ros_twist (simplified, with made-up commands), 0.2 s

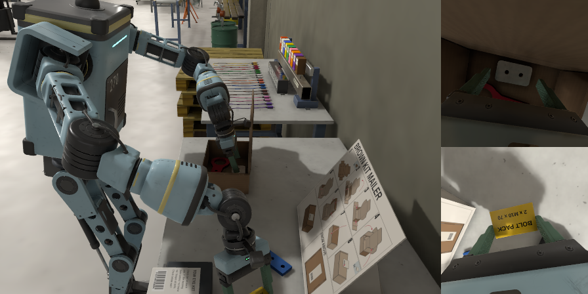R 508 -628 81, 21 -28 -94, -82 -57 -1, 85. L 494 4 52, 32 -2 -95, -6 -100 0, 98. Base. Camera 444 -1153 725, -1 88 -47, 100 1 1

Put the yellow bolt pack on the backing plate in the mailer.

right_twist: {linear: {x: -0.021, y: 0.103, z: 0.210}, angular: {x: -0.01, y: -0.01, z: 0.15}}
right_gripper: {position: 0.081}
left_twist: {linear: {x: -0.017, y: 0.002, z: 0.153}, angular: {x: 0.00, y: -0.01, z: -0.02}}
left_gripper: {position: 0.098}
cmd_vel: {linear: {x: 0.000, y: 0.000}, angular: {z: 0.00}}
